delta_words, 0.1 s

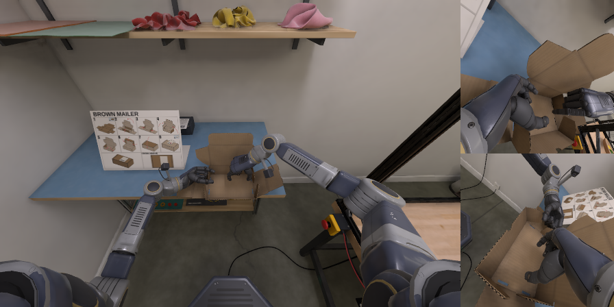R 39 562 401, 1 100 7, -100 1 -1, 44, tips 15 6 125, 15 86 126, 6 44 74, -10 40 66, -21 39 59. L -84 559 414, 99 15 -3, 1 -27 -96, 38, tips 15 -10 125, 15 -82 125, 6 -43 75, -10 -40 66, -21 -39 60. Base. Head 0 45. Camera 1438, 0 71 70, 100 0 0

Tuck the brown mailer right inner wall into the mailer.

R right 36 up 13 near 13 tipaway 7 tipleft 1 close 14t500510500i500489500m500500500r500500499l500500500 L down 3 away 1 tipnear 1 open 2t500500500i498496499m500500499r500500500l500500500 B500500500 E499500
